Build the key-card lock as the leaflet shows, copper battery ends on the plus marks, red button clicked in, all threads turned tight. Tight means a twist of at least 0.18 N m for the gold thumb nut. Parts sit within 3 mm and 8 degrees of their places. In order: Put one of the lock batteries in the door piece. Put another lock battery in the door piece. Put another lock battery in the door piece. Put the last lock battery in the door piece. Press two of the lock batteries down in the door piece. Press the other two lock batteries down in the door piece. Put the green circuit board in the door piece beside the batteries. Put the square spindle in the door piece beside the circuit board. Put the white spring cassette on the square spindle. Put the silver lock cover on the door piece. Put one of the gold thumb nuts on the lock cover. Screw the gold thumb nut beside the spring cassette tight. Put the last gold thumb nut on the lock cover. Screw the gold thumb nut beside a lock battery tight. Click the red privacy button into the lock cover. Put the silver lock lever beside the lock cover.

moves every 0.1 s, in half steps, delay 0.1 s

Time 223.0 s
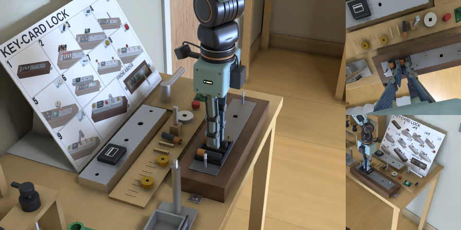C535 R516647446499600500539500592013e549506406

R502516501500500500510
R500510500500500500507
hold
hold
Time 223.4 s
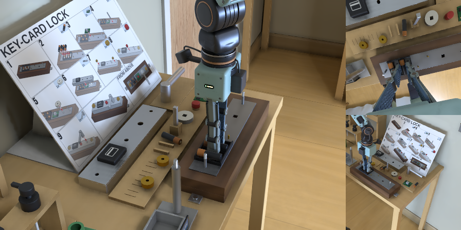C535 R517649446499600500539500592020e548507407

hold
R499498502
R499494502
hold
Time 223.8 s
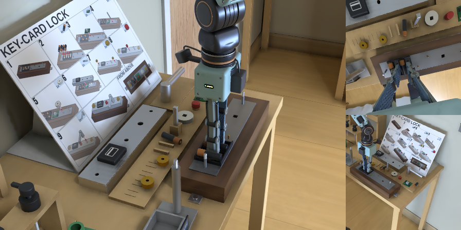C535 R517648446499600500539500592021e549507407

hold
hold
R499482502
R499468507500502500538
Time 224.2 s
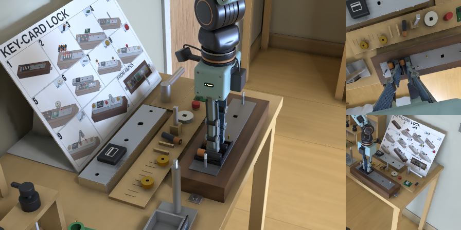C535 R516647447499600500539500592021e549506406

R500470526500506500500
R500482548500514500500
R499494576500532500500
R498502593501550498500
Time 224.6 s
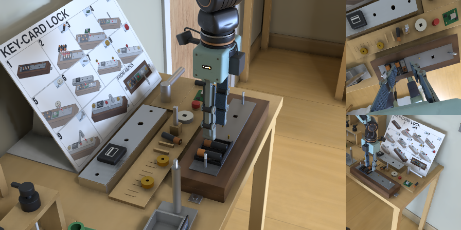C535 R516642457499600500551500586059e550507409

R497504607501562498500
R497504617500572500500
R498504616500574500500
R497504617502574501500
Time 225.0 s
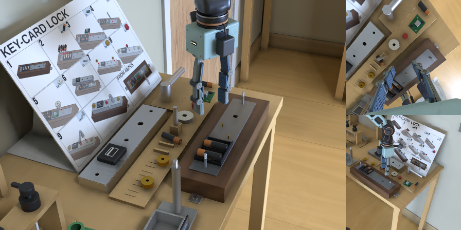C535 R516643481500600499587500549059e542517420

R495504619503576500500
R498504616503574500500
R496504614503572500500
R496502609502568501500
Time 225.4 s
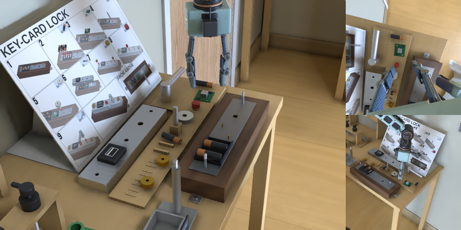C535 R515644507501600499600499494059e536533433

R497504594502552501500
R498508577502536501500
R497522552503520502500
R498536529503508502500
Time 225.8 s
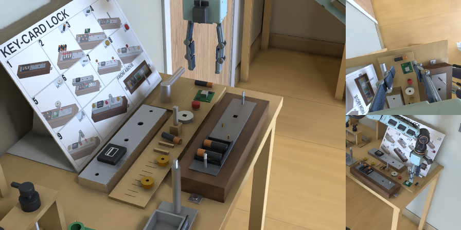C535 R514646524500600499594499465059e537547445

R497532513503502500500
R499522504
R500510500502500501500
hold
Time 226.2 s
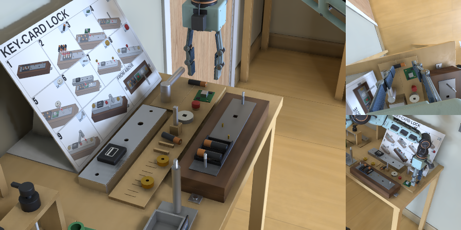C535 R514652525500600500593500464059e537551447

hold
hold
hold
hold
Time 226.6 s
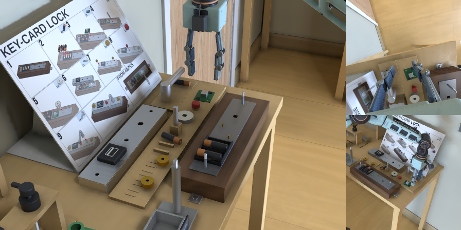C535 R514651525500600500593500464059e537551446

R497484500500500500506
R490468503
R473464504
R454472507
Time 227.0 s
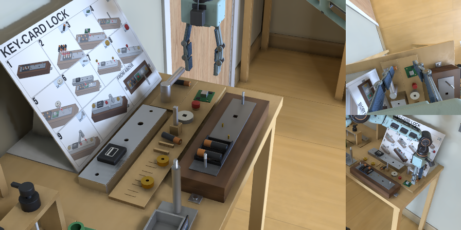C535 R511646526500600500593500464065e537550446

R443488508
R443504508
R459524506500498500500
R476538504
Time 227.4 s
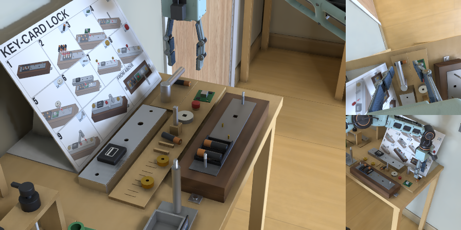C535 R500647527501600500593499464065e536560449

R490532503
R496520502
R499508502
hold
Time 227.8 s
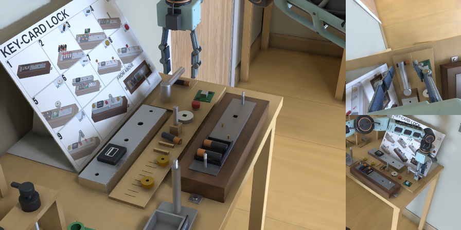C535 R499652528500600500594500465065e536564450

hold
hold
R503514500
R503528500
R501530498
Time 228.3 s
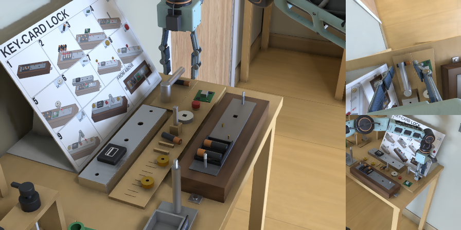C535 R499654528500600500594500465065e536565451

R500520500
R500508500
hold
hold
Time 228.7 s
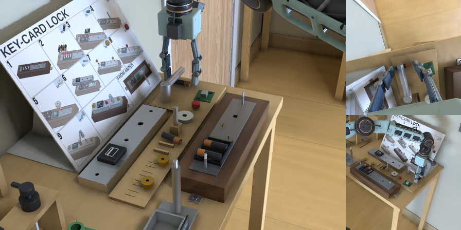C535 R499657528500600500594500465065e536566451

R500500500500500500480
hold
hold
hold
hold
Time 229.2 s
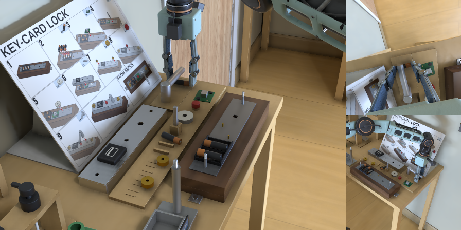C535 R499657528500600500594500465050e536566451

hold
R500500500500500500493
R500500500500500500504
hold
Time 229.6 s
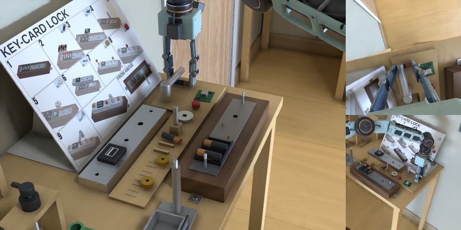C535 R499657528500600500594500465050e536566451

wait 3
R504496511
R508492519
R513494526
R512496527
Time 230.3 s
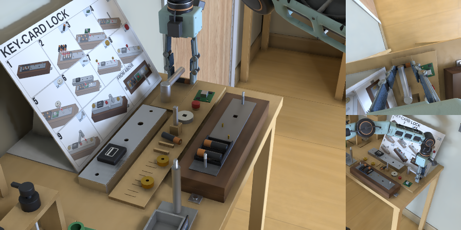C535 R500656530500600500594500465050e539570454

R510498526
R506498518
R504500508
R500500503
